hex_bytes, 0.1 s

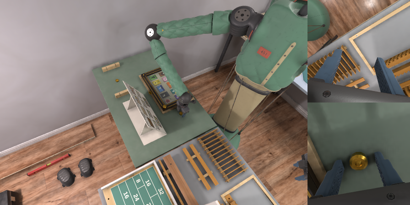R 228 1251 742, 0 100 0, 46 0 -89, 54. L 722 934 215, 0 100 0, -30 0 -95, 58. Base. Camera 1267, 0 83 56, 100 -1 0

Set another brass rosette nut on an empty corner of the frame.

800800800800800800C758008008008008008007A1800800800
